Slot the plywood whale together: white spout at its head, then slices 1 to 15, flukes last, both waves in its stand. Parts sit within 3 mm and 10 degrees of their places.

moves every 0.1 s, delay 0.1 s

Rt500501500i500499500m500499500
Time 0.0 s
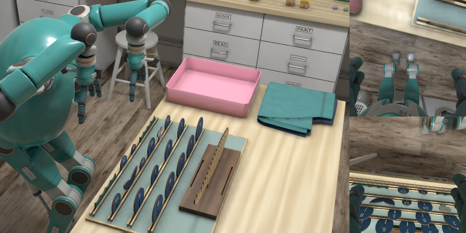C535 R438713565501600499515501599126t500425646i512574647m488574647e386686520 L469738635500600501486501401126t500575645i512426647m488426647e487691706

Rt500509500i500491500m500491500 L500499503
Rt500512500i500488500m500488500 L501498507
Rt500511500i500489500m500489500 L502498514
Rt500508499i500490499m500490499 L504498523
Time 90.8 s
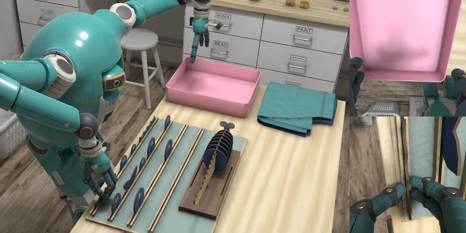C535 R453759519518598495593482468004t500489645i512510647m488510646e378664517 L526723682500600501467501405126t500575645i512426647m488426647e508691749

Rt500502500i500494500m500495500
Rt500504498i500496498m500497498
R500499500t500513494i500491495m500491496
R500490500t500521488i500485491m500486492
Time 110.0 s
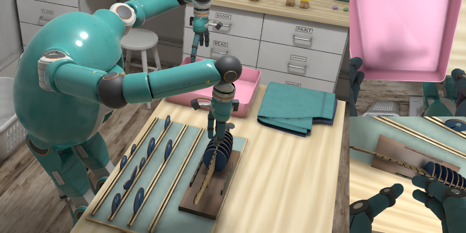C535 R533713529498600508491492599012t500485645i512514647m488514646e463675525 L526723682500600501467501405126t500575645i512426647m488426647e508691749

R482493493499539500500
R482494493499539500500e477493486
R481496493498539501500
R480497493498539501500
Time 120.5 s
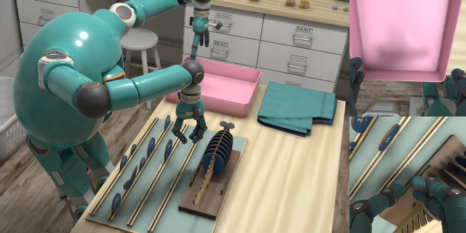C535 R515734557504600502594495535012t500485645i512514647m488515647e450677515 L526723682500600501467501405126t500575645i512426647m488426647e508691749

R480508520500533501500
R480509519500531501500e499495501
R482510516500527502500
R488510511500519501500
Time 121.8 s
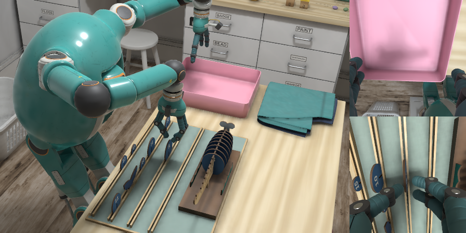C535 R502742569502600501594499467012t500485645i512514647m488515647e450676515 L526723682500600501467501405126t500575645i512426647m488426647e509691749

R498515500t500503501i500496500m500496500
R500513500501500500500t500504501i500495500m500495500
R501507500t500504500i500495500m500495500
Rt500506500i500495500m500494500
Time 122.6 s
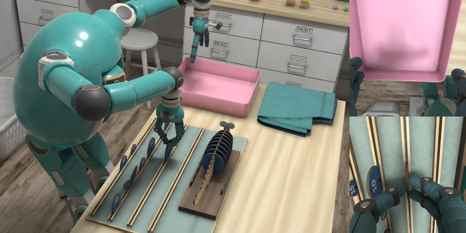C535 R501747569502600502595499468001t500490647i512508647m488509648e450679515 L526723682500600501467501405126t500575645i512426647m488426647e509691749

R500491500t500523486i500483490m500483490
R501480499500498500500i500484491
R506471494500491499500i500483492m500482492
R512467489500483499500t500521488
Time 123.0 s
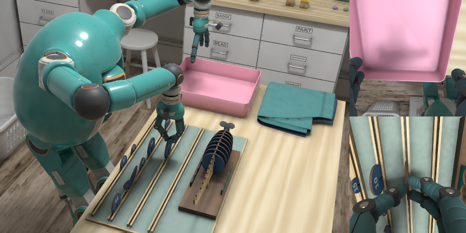C535 R501743569502600502595499469000t500492645i512507646m488507646e449677515 L526723682500600501467501405126t500575645i512426647m488426647e509691749

R518469485500477500500m500482491e501490504
R521474482499473500500e503493504
R522478480499471499500e505497504
R522480480500470499500i500482491e504498503
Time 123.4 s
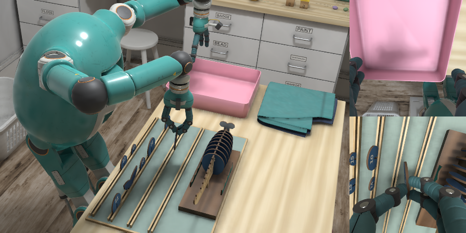C535 R508729563503600502600497501000t500493645i512508646m488507646e449673516 L526723682500600501467501405126t500575645i512426647m488426647e508691749

R522482480500469499500e506499504
R522483480500469499500e508500505
R523486479500469499500e509502505
R523487479501469498500e511502506
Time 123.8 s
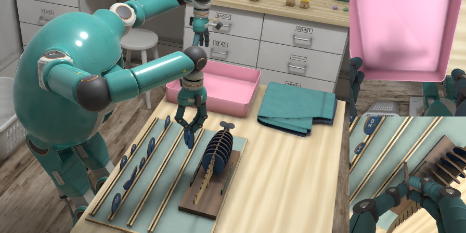C535 R518721554503600502589496545000t500493645i512508646m488507646e451673517 L526723682500600501467501405126t500575645i512426647m488426647e508691749

R523489479501468498500e512502507
R523491479500468499500e513502509
R522496481500470499500e515503510
R520499483501474498500e514503509
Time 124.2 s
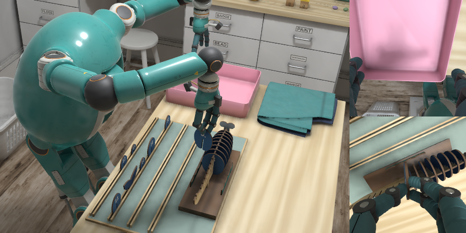C535 R528716544503600505559495581000t500493645i512508646m488507646e457674521 L526723682500600501467501405126t500575645i512426647m488426647e508691749

R513505487501482499500
R507509493500489499500
R503508497
hold
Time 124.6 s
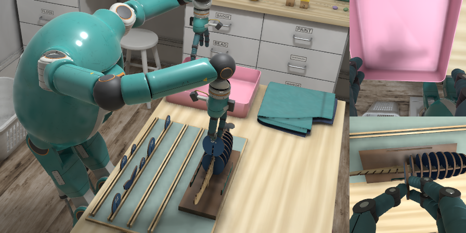C535 R534718539503600506533493594000t500493645i512508646m488507646e461676523 L526723682500600501467501405126t500575645i512426647m488426647e508691749

hold
hold
R499502500501500500500
R498505500503500499500
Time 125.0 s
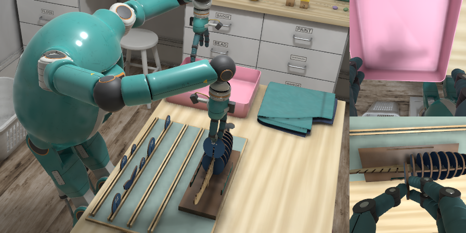C535 R534718538503600506532493594000t500493645i512508646m488507646e461676523 L526723682500600501467501405126t500575645i512426647m488426647e508691749

R499510499
R499514499501500500500
R500516500
R500516500
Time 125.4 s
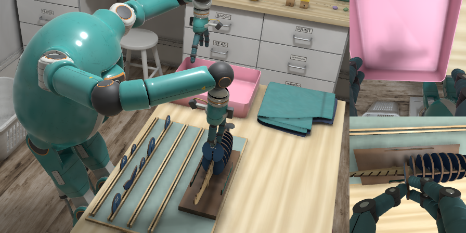C535 R534723538504600509532490594000t500493645i512508646m488507646e460679521 L526723682500600501467501405126t500575645i512426647m488426647e508691749

R500517500
R500518499
R499518499
R499517500
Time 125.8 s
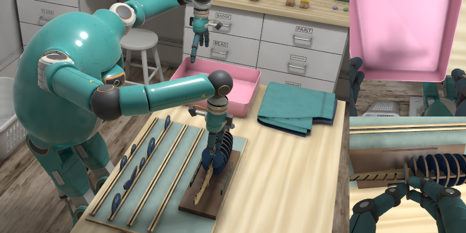C535 R534729538504600509532490594000t500493645i512508646m488507646e459682520 L526723682500600501467501405126t500575645i512426647m488426647e508691749

R500513500
R500509500
R500506500
hold
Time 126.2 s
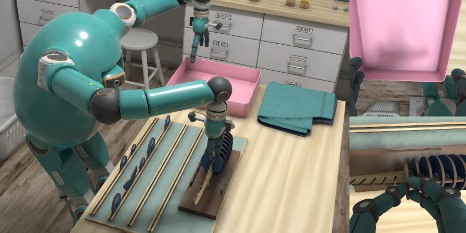C535 R534734538504600509532490594000t500492645i512508646m488507646e459684519 L526723682500600501467501405126t500575645i512426647m488426647e508691749

Rt500520489i500481491m500482491
hold
Rt500515492i500486493m500486493
Rt500505498i500495498m500495498
R500501500t500499500i500501500m500501500
R500500500t500498500i500502500m500502500
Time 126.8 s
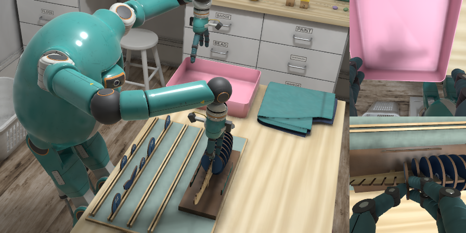C535 R534734538504600509532490594000t500491645i512508646m488508646e459684519 L526723682500600501467501405126t500575645i512426647m488426647e508691749

R500499500t500497500i500503500m500503500
R500495500t500497500i500504500m500504500
R500490500t500495500i500504500m500505500
R499488500t500497500
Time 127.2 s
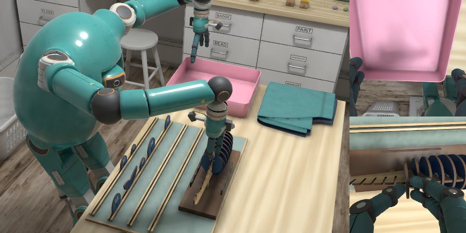C535 R534732538504600509532491594007t500488645i512512646m488511647e459684520 L526723682500600501467501405126t500575645i512426647m488426647e508691749

R497489498t500498500i500502500e498491500
R493493495
R488500493t500499500
R491507494
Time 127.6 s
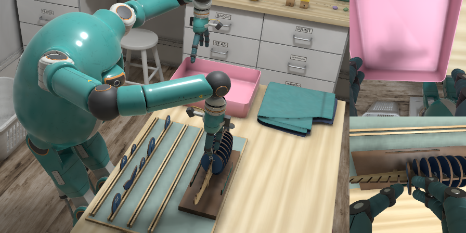C535 R532729537504600509532491594012t500485645i512514646m488515647e458681519 L526723682500600501467501405126t500575645i512426647m488426647e508691749

R497513498
R500515500
R500516500
R500513499
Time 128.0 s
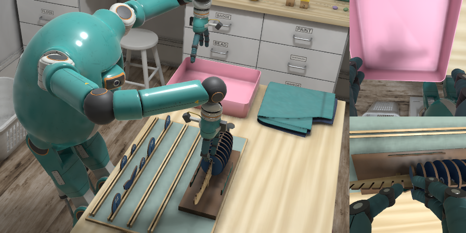C535 R530733536504600509532490594012t500484645i512514646m488514646e455683517 L526723682500600501467501405126t500575645i512426647m488426647e508691749

R499509499
Rm500501501
hold
hold
R498496501500501501500
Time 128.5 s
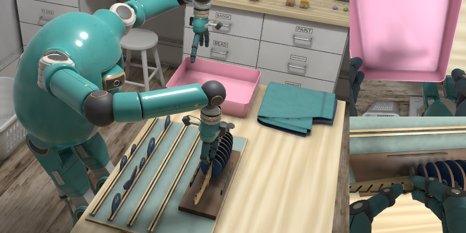C535 R530735536504599509532490594012t500484645i512514646m488514646e455684516 L526723682500600501467501405126t500575645i512426647m488426647e508691749

R495488503499504501500
R488484511499513501500
R479487519499523501500
R474494523498528502500e483489493
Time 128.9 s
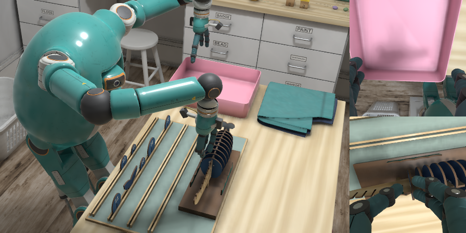C535 R526731539504600508545491589013t500484645i512514646m488515647e453682516 L526723682500600501467501405126t500575645i512426647m488426647e508691749

R473499524498529502500m500499500e484489494
R473503524499529502500
R473506523500529502500
R472506523500530502500
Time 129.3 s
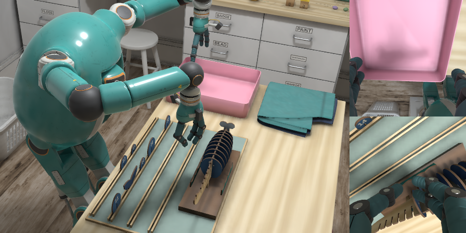C535 R514731550505600504578494562013t500484645i512514646m488514647e447678513 L526723682500600501467501405126t500575645i512426647m488426647e508691749

R473507523499530502500
R473508524499530502500
R474509523500529502500
R473511523500529501500e497496500
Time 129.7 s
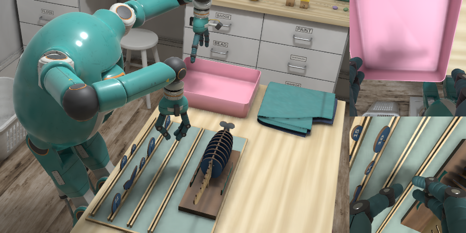C535 R502734561504600502598496522013t500484645i512514646m488514647e443676512 L526723682500600501467501405126t500575645i512426647m488426647e508691749

R474512523500528501500e498495500
R475512521501527501500
R478512518501524502500
R485511513501517501500
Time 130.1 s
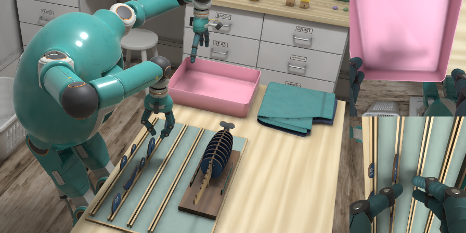C535 R491739570503600501598497481013t500484645i512514646m488514647e442675512 L526723682500600501467501405126t500575645i512426647m488426647e509691749

R491510508501510501500
R496506504500505501500
hold
R500500500
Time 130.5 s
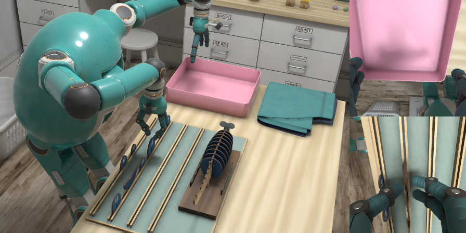C535 R488743573502600501594499467013t500484645i512514646m488514647e444676512 L526723682500600501467501405126t500575645i512426647m488426647e509691749

hold
hold
R498502501501500500500
R497506501
R497511501
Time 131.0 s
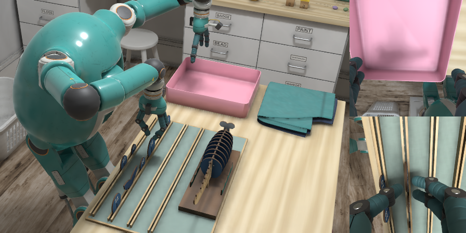C535 R487743574502600502595499467013t500484645i512514646m488514647e443676512 L526723682500600501467501405126t500575645i512426647m488426647e509691749

R499515500t500503500i500496500m500495500
R500512500t500504500i500495500m500494500
R500507500t500504500
Rt500504500i500495500m500494499
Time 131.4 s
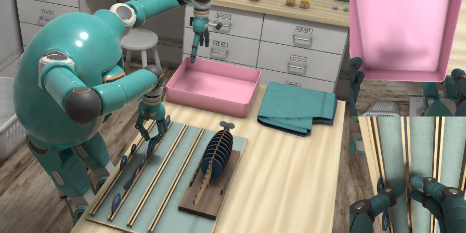C535 R487749574502600502595499467006t500487645i512511647m488510647e444679512 L526723682500600501467501405126t500575645i512426647m488426647e509691749

R500501500t500504500i500495500m500495499
Rt500499500i500495500m500498500
Rt500507496i500495497m500494497
R500498500t500516492i500490494m500488494
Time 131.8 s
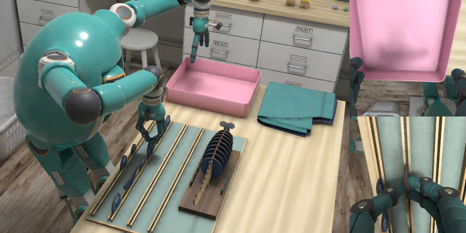C535 R487749574502600502595499467002t500489646i512507647m488507647e444679512 L526723682500600501467501405126t500575645i512426647m488426647e509691749

R500489500t500523487i500485491m500483491
R502478499500498499500t500521489m500484492
R510470492500490499500i500485493
R519467483500481500500
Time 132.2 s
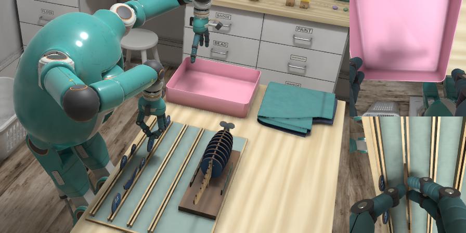C535 R487742573503600502596498471000t500491644i512506646m488506646e443677512 L526723682500600501467501405126t500575645i512426647m488426647e509691749

R525471478500476500500e496491501
R529475475500473499500
R530479475500471499500
R529483475500470499500
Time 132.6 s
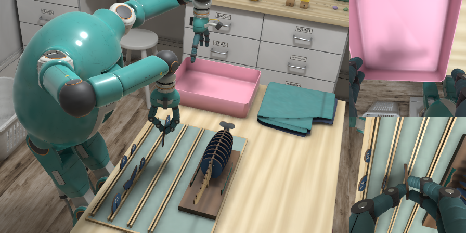C535 R499730563503600503600497507000t500491644i512507646m488506646e441673512 L526723682500600501467501405126t500575645i512426647m488426647e508691749

R530483474500470498500
R530485474500470498500
R531486474500470498500
R530488473500470499500e514501507
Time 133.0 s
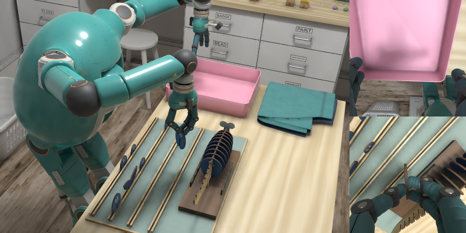C535 R512722552503600504586495550000t500491644i512507646m488506646e445675513 L526723682500600501467501405126t500575645i512426647m488426647e508691749

R531489473500469498500e516499509
R531492474500469498500
R529496475500471498500
R526501478501474499500
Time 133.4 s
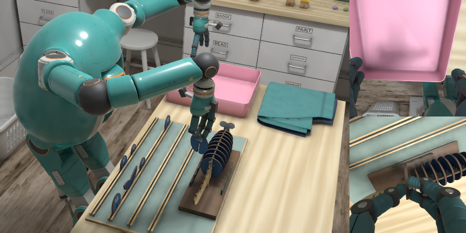C535 R525718540503600506555494583000t500491644i512507646m488506646e452675517 L526723682500600501467501405126t500575645i512426647m488426647e508691749

R519505484501481499500
R511509490500488499500
R504506495
R501502499499499499500
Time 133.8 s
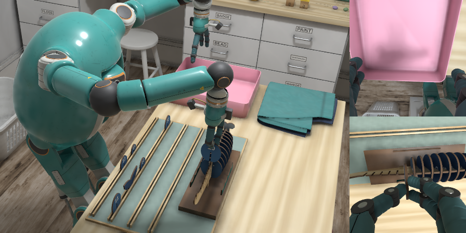C535 R532721533502600507533493594000t500491644i512507646m488506646e458678520 L526723682500600501467501405126t500575645i512426647m488426647e508691749

hold
hold
R501503501500499500500
R501506501501498500500
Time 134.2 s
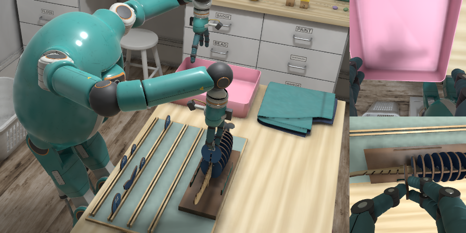C535 R532721533503600506533493594000t500491644i512507646m488506646e458679520 L526723682500600501467501405126t500575645i512426647m488426647e508691749

R501509501
R500512500
R499513500
R499514500
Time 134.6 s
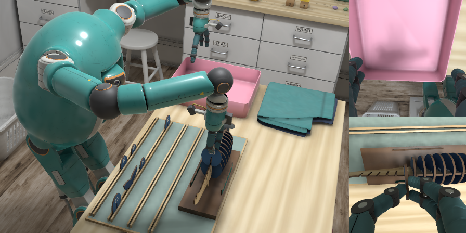C535 R533725534503600507531492595000t500491644i512507646m488506646e458680520 L526723682500600501467501405126t500575645i512426647m488426647e508691749

R500515500
R500515500
R500515500e499503498
R500515500
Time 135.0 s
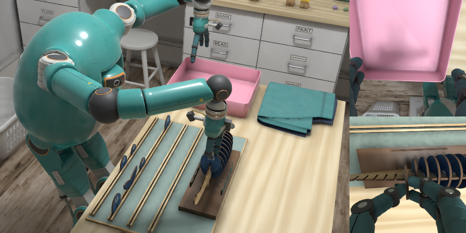C535 R533731534503600507531492595000t500491644i512507646m488506646e458683519 L526723682500600501467501405126t500575645i512426647m488426647e508691749

R500511500
R500507500
R499505500
hold
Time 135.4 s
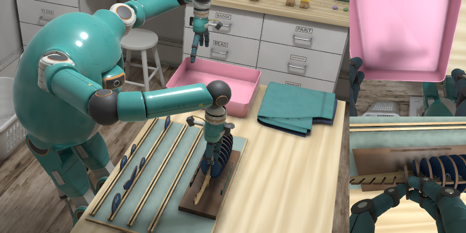C535 R533735534503600507531492595000t500491644i512507646m488506646e458684518 L526723682500600501467501405126t500575645i512426647m488426647e509691749

Ri500484492m500483491
hold
Rt500515493i500488495m500487494
Rt500505498i500496498m500496498
R500500500t500499500i500501500m500501500
R500499500t500498500i500502500m500502500
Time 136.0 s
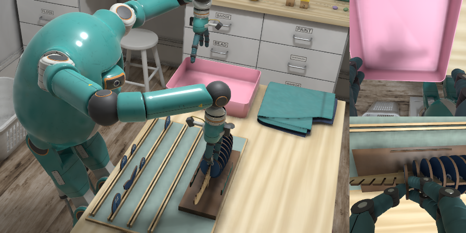C535 R532735534503600507531492595000t500491644i512507646m488506646e458684518 L526723682500600501467501405126t500575645i512426647m488426647e508691749

R501498500t500497500i500503500m500503500
R501494500t500497500i500503500m500503500
R500490500
R499489499i500503500m500504500
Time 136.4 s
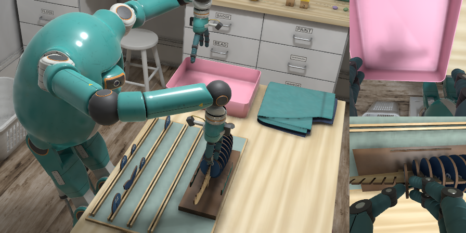C535 R533734534503600507531492595004t500488645i512510646m488509646e458684519 L526723682500600501467501405126t500575645i512426647m488426647e509691749

R498490498t500499500i500503500
R492494495m500503500
R487500492t500498500
R491507494t500499501i500501500
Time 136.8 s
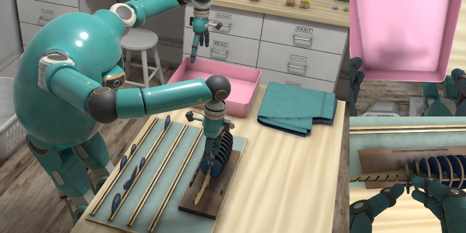C535 R531730533503600507531492595010t500486645i512513646m488513646e456682518 L526723682500600501467501405126t500575645i512426647m488426647e508691749

R497512498t500499501
R500514500500500501500
R500515500
R500512500
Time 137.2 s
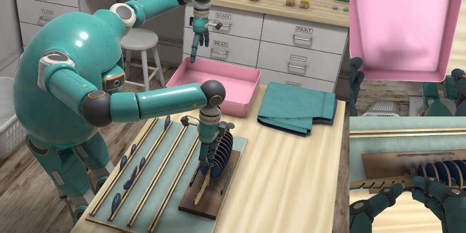C535 R529734531503600507531492595012t500485646i512514646m488513646e454684516 L526723682500600501467501405126t500575645i512426647m488426647e508691749

R500508500m500502501
R500505500
Rm500502502
Rm500503502
hold
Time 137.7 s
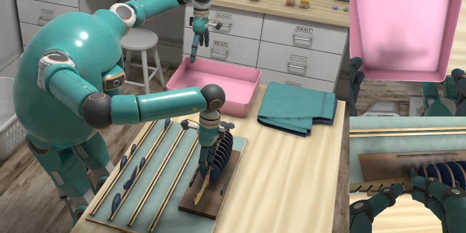C535 R529736531503600507531492595012t500485646i512514646m488513645e454685516 L526723682500600501467501405126t500575645i512426647m488426647e508691749

R499503499
R497495498500502501500m500504503
R492487497499506501500e493490498
R481485493499514501500m500501501e481487492
R468489488499523501500m500498499
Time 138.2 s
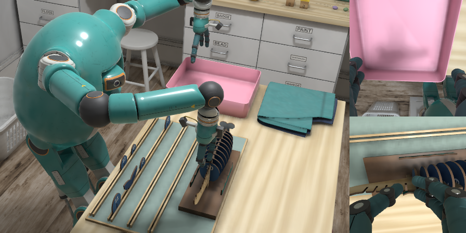C535 R527734531502600507535493593014t500485646i512514646m488517648e452683515 L526723682500600501467501405126t500575645i512426647m488426647e508691749

R461497485499527501500
R460500485499528501500
R461503486500528502500m500499499
R461505485500529502500
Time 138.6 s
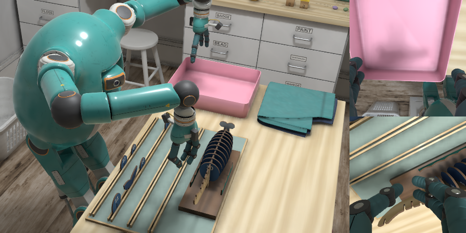C535 R509731524504600504571494570013t500485646i512514646m488515647e436680508 L526723682500600501467501405126t500575645i512426647m488426647e508691749

R460507485499529502500
R460508485499529502500
R461509485500529502500
R461510485500528502500
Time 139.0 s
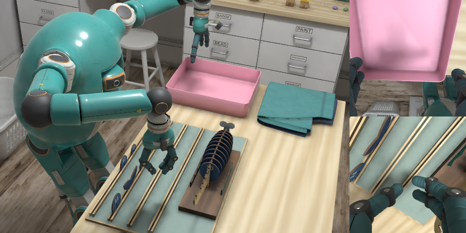C535 R492734517503600502594496533013t500485646i512514646m488514646e418678505 L526723682500600501467501405126t500575645i512426647m488426647e508691749

R460511485500528502500
R461511486501528501500
R464512487501526501500
R468513488500523501500
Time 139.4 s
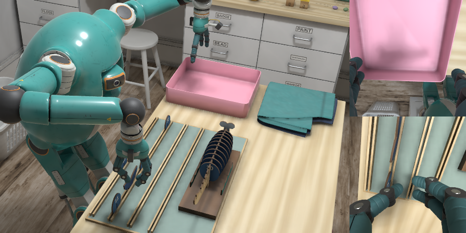C535 R474739511503600503599498490013t500485646i512514646m488514646e401676506 L526723682500600501467501405126t500575645i512426647m488426647e508691749

R477513491500517501500
R486510494500511501500
R493506497500505501500
hold
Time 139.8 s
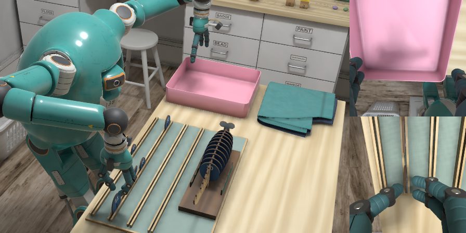C535 R465744508502600502595499468013t500485646i512514646m488514646e391674508 L526723682500600501467501405126t500575645i512426647m488426647e508691749

R500500500
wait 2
R499502499499500500500
R498505499498500499500
R498510499
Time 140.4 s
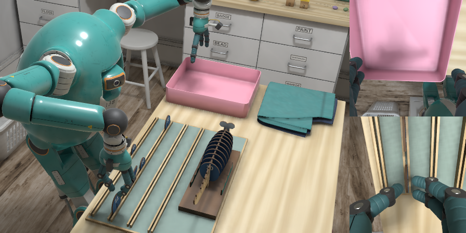C535 R465745507502600502595499467013t500485646i512514646m488514646e390674508 L526723682500600501467501405126t500575645i512426647m488426647e508691749

R499514500500500500500t500504500i500496500m500496500
R500512500t500505500m500495500
R500507500t500505500i500496500
R500503500t500505500i500495500m500495500
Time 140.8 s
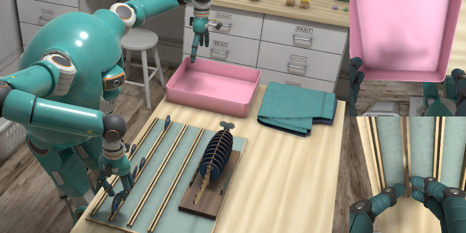C535 R464750507502600501595498468007t500487646i512512646m488512647e391674508 L526723682500600501467501405126t500575645i512426647m488426647e508691749

Rt500505500m500495500
Rt500501500i500495500m500495500
Rt500508496i500495497m500494497
R500499500t500517491i500489494m500488494
